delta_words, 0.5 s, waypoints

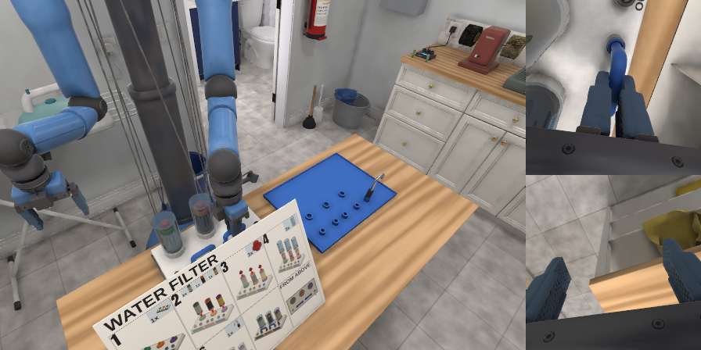R -504 579 436, 0 100 0, 88 0 47, 94. L -68 639 442, 5 100 -7, 62 -9 -78, 12. Base. Camera 727, 1 70 72, 100 -2 0

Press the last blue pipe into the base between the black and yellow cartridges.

R left 2 away 5 tipaway 0 L right 1 down 32 tipaway 0 close 12 B500500500
